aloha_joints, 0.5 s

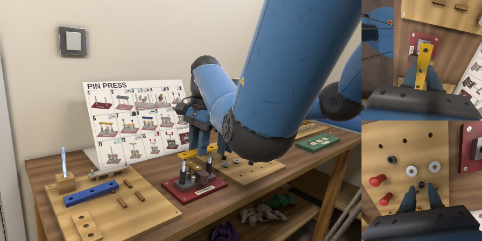R joints -2 15 76 0 -91 2, 528 -198 852, 0 0 -100, 0 100 0, 32. L joints -29 13 92 0 -105 -61, 462 5 927, 0 0 -100, 100 0 0, 28. Torso joints 782. Base. Camera 2 450 1204, 74 -60 -30, -61 -79 7
[-0.503, 0.232, 1.606, 0.001, -1.835, -1.067, 0.29, -0.041, 0.264, 1.328, -0.002, -1.591, 0.038, 0.34, 0.782, 0.000, 0.000, 0.000]

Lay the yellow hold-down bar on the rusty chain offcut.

[-0.501, 0.230, 1.583, 0.001, -1.811, -1.070, 0.00, -0.041, 0.264, 1.328, -0.003, -1.591, 0.039, 0.34, 0.782, 0.000, 0.000, 0.000]
